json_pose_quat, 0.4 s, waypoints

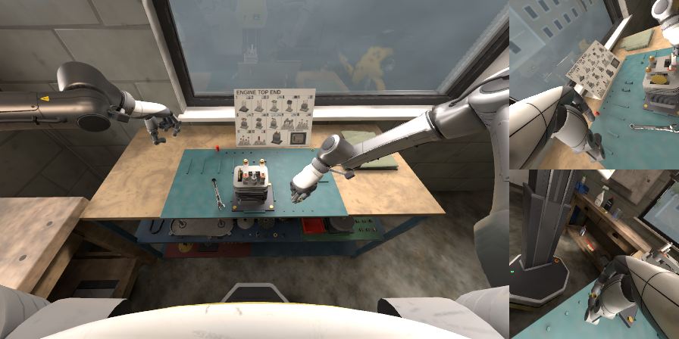R 467 -178 83, -6 0 -100, -46 89 2, 0, tips 18 39 122, 19 63 124, 7 48 68, -11 46 60. L 581 286 297, 0 0 -100, -81 58 0, 13, tips 16 -30 123, 18 -72 124, 7 -47 80, -11 -44 71. Base. Head 0 50. Camera 133 0 669, 64 0 -77, 0 -100 0
{"right": {"position": [0.467, -0.178, 0.083], "rotation": [0.028, 0.235, -0.972, -0.006], "gripper": 0.000, "thumb": [0.018, 0.039, 0.122], "index": [0.019, 0.063, 0.124], "middle": [0.007, 0.048, 0.068], "ring": [-0.011, 0.046, 0.060]}, "left": {"position": [0.581, 0.286, 0.297], "rotation": [0.002, 0.457, -0.889, -0.001], "gripper": 0.013, "thumb": [0.016, -0.030, 0.123], "index": [0.018, -0.072, 0.124], "middle": [0.007, -0.047, 0.080], "ring": [-0.011, -0.044, 0.071]}, "base": [0.000, 0.000, 0.000], "head": [-0.002, 0.873]}

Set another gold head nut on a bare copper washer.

{"right": {"position": [0.447, -0.128, 0.173], "rotation": [0.025, 0.031, -0.999, -0.016], "thumb": [0.019, 0.049, 0.118], "index": [0.020, 0.053, 0.119], "ring": [-0.011, 0.047, 0.060]}, "left": {"position": [0.581, 0.287, 0.297]}}
